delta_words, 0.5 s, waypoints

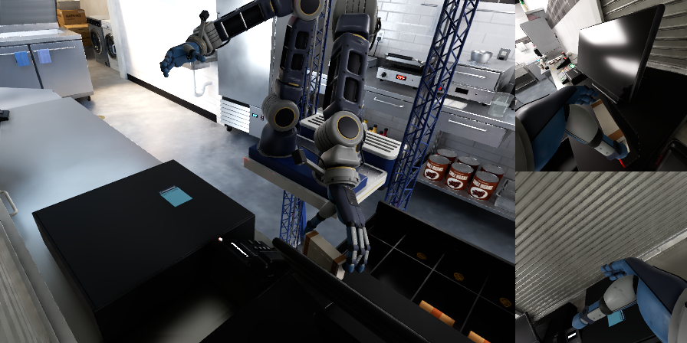R -186 212 869, 33 15 -93, -94 15 -31, 81, tips 13 -10 103, 18 89 104, 3 90 105, -11 90 102. L 136 418 420, -41 87 -29, -54 3 84, 81, tips 10 9 102, 18 -99 98, 3 -86 104, -11 -100 96. Camera 634, 2 53 85, 100 -4 0

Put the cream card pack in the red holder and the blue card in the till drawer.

R right 0 L left 4 down 8 near 3 tipaway 0 close 6t499489502i500500500m501512501r500500500
